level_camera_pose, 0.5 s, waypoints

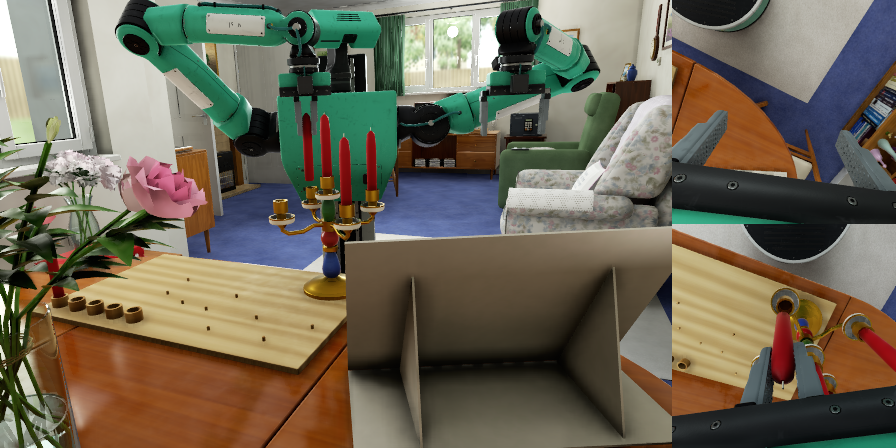R -68 66 1070, -1 100 0, 100 1 10, 20. L 381 83 1043, 0 100 0, 99 0 -10, 110. Base. Camera 427, -1 26 97, 100 5 0
R483516517499600500600501510020 L595521511500600500599500490110 B500500500

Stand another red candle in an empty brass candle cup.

R484518518500600500600500510009 L595521510
